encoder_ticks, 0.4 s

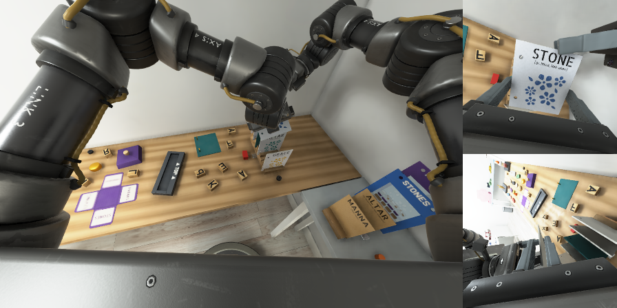R joints 106 16 -115 48 -69 77 -98, 610 -116 1092, -35 72 -60, 63 -29 -72, 20. L joints 114 -10 -105 102 -65 -25 37, 541 -124 1044, 64 -29 -71, 8 -90 44, 107. Torso joints 715. Base. Camera 124 2 1403, 60 2 -80, 3 -100 0
3253,2225,743,2599,1258,2926,935,20,3349,1937,850,3206,1313,1763,2464,107,715,0,0,2048

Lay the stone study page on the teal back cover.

3298,2202,589,2555,1373,3053,949,20,3321,1969,842,3220,1315,1798,2446,102,715,0,0,2048
